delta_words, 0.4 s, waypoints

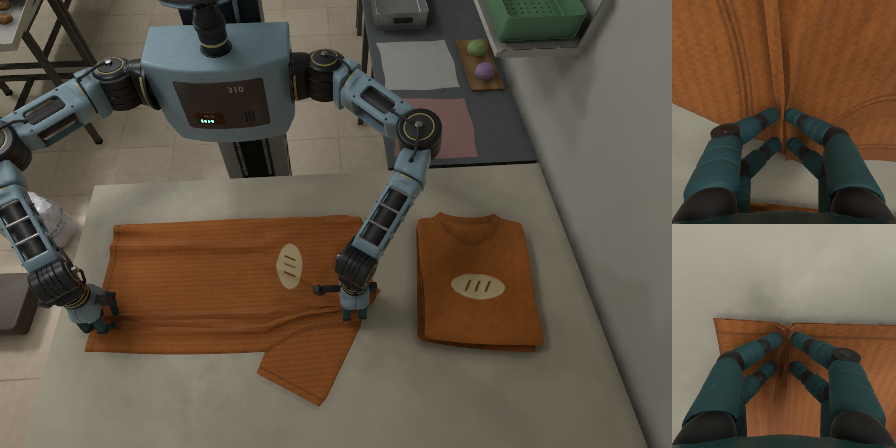R -549 1006 340, 0 100 0, -6 0 100, 8, tips 18 -9 132, 19 15 131, -19 14 131, -19 -17 131. L 41 1006 370, 0 100 -1, -6 1 100, 4, tips 19 8 131, 19 -13 132, -19 -10 132, -19 11 131. Base. Camera 1023, 0 86 51, 100 0 0

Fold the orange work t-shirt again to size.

R down 4 away 4 tipaway 0 close 8t500523486i500467480m500467480r500534481 L down 4 away 5 tipaway 0 close 4t500492498i500511496m500512496r500490497 B500500500
